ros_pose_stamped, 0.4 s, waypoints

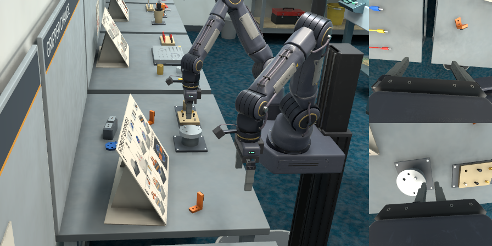R 402 -121 110, 1 0 -100, -4 -100 0, 21. L 321 503 206, 0 0 -100, 0 -100 0, 110. Base. Camera 649 1624 921, -12 -89 -43, -99 11 5
right_pose: {position: {x: 0.4024, y: -0.1207, z: 0.1096}, orientation: {x: 1.000, y: -0.019, z: 0.004, w: 0.000}}
right_gripper: {position: 0.0205}
left_pose: {position: {x: 0.3209, y: 0.5025, z: 0.2063}, orientation: {x: 1.000, y: 0.000, z: -0.001, w: 0.000}}
left_gripper: {position: 0.1100}
base: {forward: 0.0000, left: 0.0000, turn_left: 0.000}

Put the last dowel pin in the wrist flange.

right_pose: {position: {x: 0.3551, y: -0.2473, z: 0.0724}, orientation: {x: 0.998, y: -0.069, z: 0.000, w: 0.000}}
left_pose: {position: {x: 0.3211, y: 0.5021, z: 0.2066}, orientation: {x: 1.000, y: 0.000, z: 0.000, w: 0.000}}
